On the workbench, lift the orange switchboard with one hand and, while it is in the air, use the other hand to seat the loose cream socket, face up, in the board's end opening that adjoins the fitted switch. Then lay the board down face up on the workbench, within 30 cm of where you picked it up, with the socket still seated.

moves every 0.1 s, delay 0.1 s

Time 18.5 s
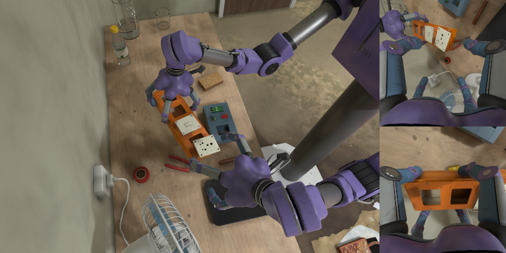C560 R487692382489599493478491403127t500422679i569491679m493569679r432509678 L524662315460569560588548503137t500579679i578500679m500422679r422500679

R505498461498498500500 L486484520498517502500
R504498473 L491489513499512502500
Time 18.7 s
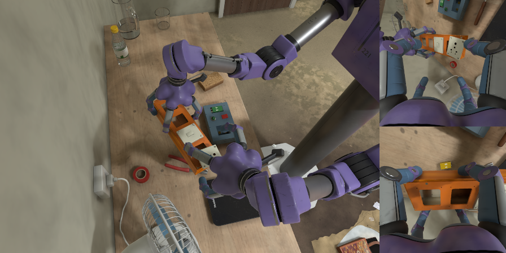C560 R489692372489599493480491403127t500423679i569491679m493569679r432509678 L521658321469570564586549488137t500579679i578500679m500422679r422500679

R502498486t499518499 L496495506499506501500
Rt499518499
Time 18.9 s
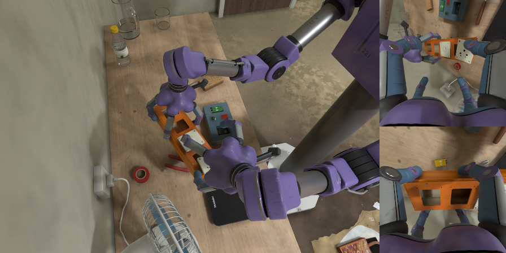C560 R490691367488599493481491402127t500422679i569491679m493569679r432509678 L520656323473571566585550481137t500579679i578500679m500422679r422500679

Rt499518499 L500500501
Rt499518499
